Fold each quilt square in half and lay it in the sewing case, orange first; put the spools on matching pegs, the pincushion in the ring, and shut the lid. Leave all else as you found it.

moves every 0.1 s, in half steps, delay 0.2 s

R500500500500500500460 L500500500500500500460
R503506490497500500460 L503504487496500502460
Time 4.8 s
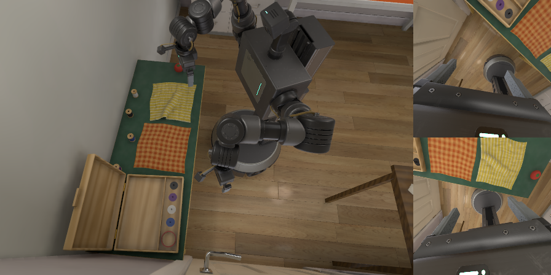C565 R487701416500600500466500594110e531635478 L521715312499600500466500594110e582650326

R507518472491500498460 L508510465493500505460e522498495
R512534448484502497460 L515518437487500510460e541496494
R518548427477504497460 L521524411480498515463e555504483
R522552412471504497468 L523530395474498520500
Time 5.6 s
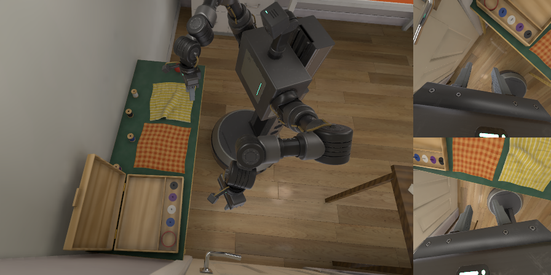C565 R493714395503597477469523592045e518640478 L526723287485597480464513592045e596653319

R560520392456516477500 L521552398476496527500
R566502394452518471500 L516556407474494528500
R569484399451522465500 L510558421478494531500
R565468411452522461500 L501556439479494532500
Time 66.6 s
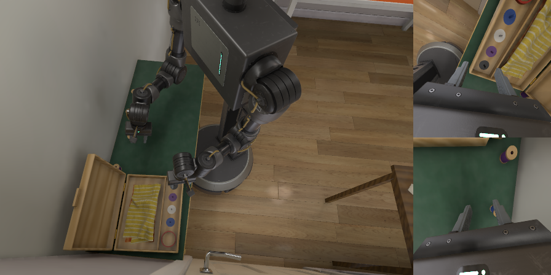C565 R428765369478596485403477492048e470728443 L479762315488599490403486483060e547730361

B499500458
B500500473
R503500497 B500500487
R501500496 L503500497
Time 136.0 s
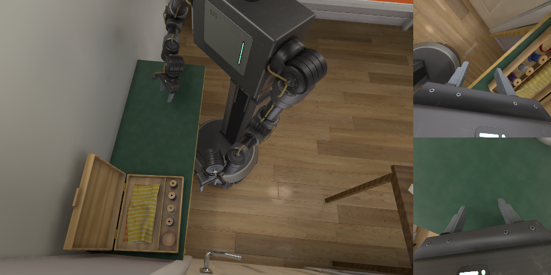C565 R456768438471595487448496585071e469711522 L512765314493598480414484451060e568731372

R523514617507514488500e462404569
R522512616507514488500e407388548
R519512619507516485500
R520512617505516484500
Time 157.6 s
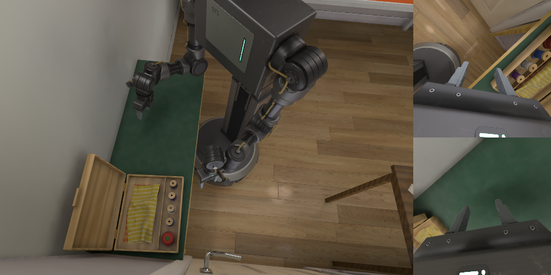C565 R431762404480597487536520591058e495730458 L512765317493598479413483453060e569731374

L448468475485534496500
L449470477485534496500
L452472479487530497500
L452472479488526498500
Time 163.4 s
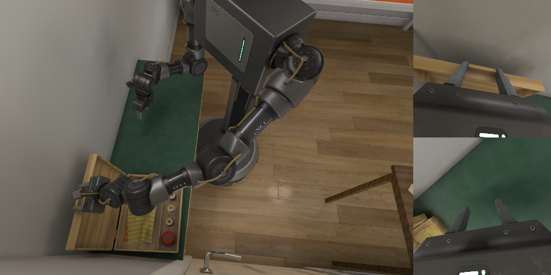C565 R431762404480597487536520591058e495730458 L402711290420560502503500600062e517673308

L619512496498498477500e577516457
L616522497499498479500
L615532498499500479500
L612542499499500479500
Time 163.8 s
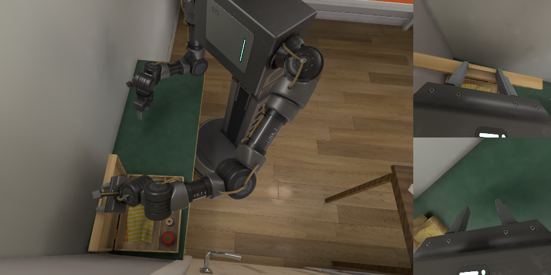C565 R431762404480597487536520591058e495730458 L423711290428569502503500600062e532677299

L608550498499500479500e567510475
L602560498499500479500e568500473
L597568499499500479500e571494473
L594578499500500482500e569502482
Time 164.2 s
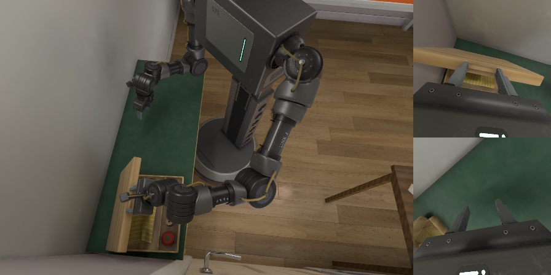C565 R431762404480597487536520591058e495730458 L445717289437577502503500600062e547681293

L588584500500500482500
L578590499500500484500
L570594500500500484500
L561598501499500486500
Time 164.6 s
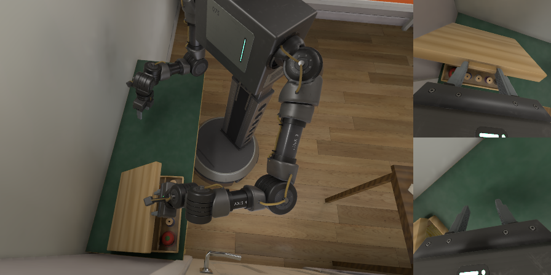C565 R432762404480597487536520591058e495730458 L465730288446584502503500600062e561682289

L554604500500500487500
L546610501500500487500
L534606502499500489500
L524594502500500490500
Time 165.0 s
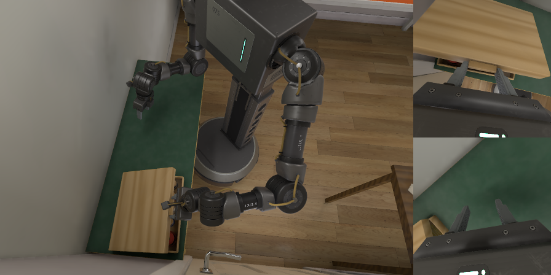C565 R432762404480597487536520591058e495730458 L479749288454589501503500600062e571688291

L516578503501500493500
L507558504499500494500
L503542503499500494500
L500532503
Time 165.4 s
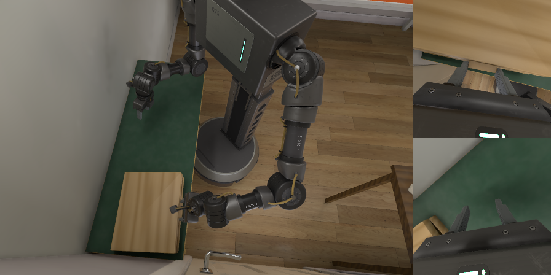C565 R431762403480597487536520591058e495730458 L485768288460592501503500600062e573694295

L500528503500500497515
L499518504
hold
hold
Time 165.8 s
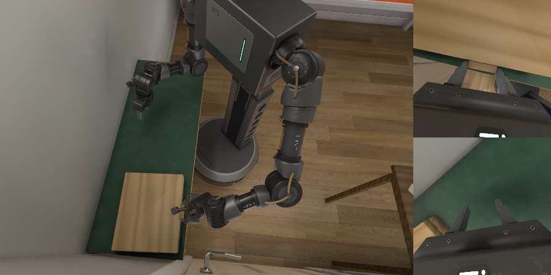C565 R431762404480597487536520591058e495730458 L486775288462592501503500600062e572696297

hold
hold
L507482498
L514462499
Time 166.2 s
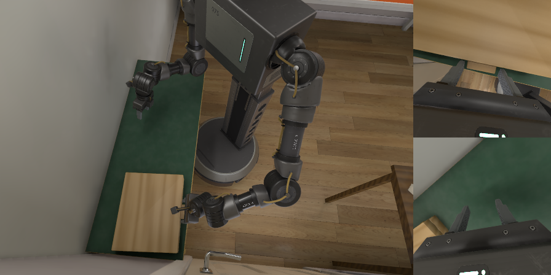C565 R431762404480597487536520591058e495730458 L486776288463593501503500600077e571696298

L524438499
L533424501
L537416499
L537420499
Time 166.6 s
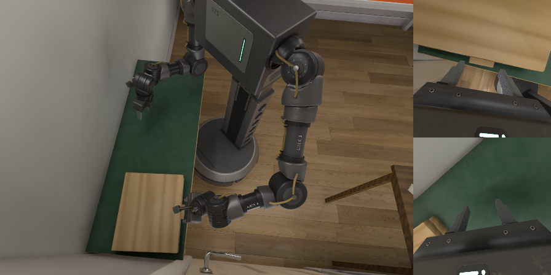C565 R431762404480597487536519591058e495730458 L489767288463593501503500600077e575694296

L530436498
L520458501
L510480500
hold
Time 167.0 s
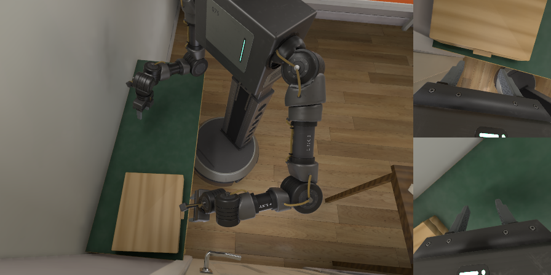C565 R431762404480597487536520591058e495730458 L496753288462593501503500600077e582687291

hold
hold
hold
hold
hold
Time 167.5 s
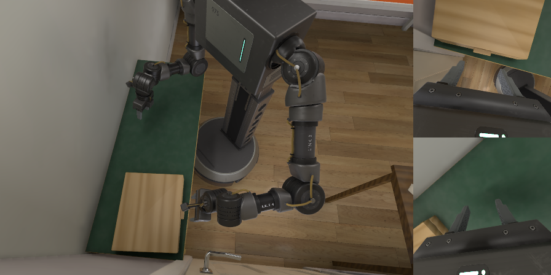C565 R431762404480597487536520591058e495730458 L497752288463593501503500600077e583686290

hold
hold
hold
L500498500
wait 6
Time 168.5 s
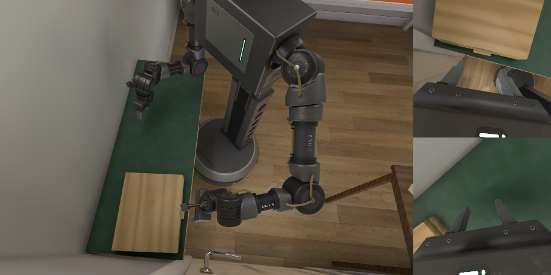C565 R431762404480597487536520591058e495730458 L497751288463593501503500600077e583686290

hold
hold
hold
hold
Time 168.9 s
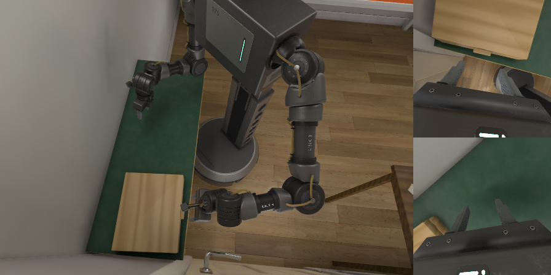C565 R431762404480597487536520591058e495730458 L497751288463593501503500600077e583686290

done
